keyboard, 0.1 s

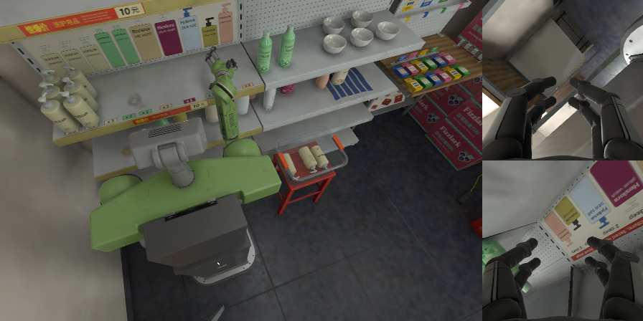R -88 668 870, -10 19 98, -78 -62 4, 77, tips 18 -46 147, 18 46 147, -18 46 147, -18 -46 146. L -351 1411 90, 20 19 -96, 65 71 27, 20, tips 18 18 146, 18 -18 147, -18 -18 147, -18 18 147. Base. Camera 1863, 0 88 47, 100 0 0

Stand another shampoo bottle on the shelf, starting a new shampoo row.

R> d14 f2 w2 k1 e1 l3 x1 index 0 -1 0 ring 0 1 0 L> x1
